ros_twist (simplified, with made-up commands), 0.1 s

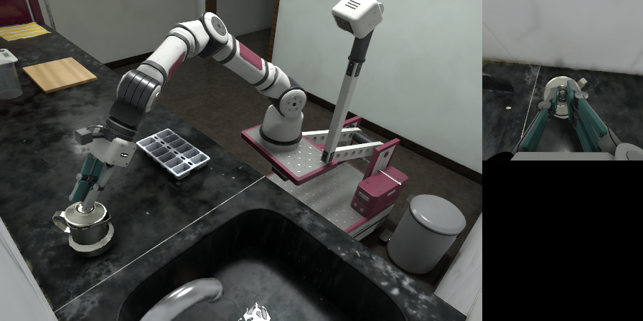R 1092 199 142, 63 17 -76, 26 -96 1, 15. Camera 1136 762 659, -48 -61 -63, -82 57 7

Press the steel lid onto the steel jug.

twist: {linear: {x: 0.004, y: -0.003, z: -0.004}, angular: {x: -0.09, y: 0.27, z: 0.00}}
gripper: {position: 0.000}
